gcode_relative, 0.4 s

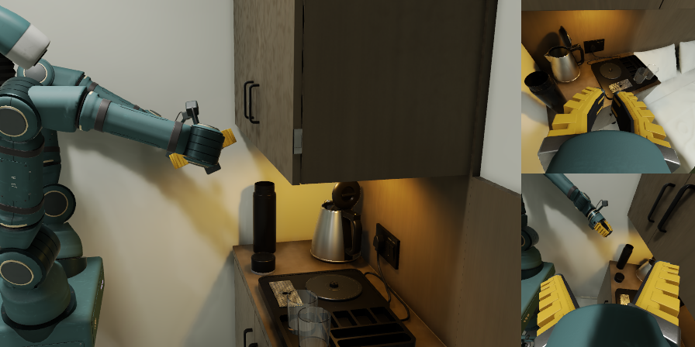R 451 -169 472, 9 97 -24, 93 1 38, 87. L 485 198 367, 77 -44 -46, -51 -86 -2, 12. Camera 341 -1384 733, 19 95 -25, 98 -20 0

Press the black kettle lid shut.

T2 G91 G1 X37.2 Y-32.2 Z-79.6 A3.9 B11.1 C-4.9 S0.2
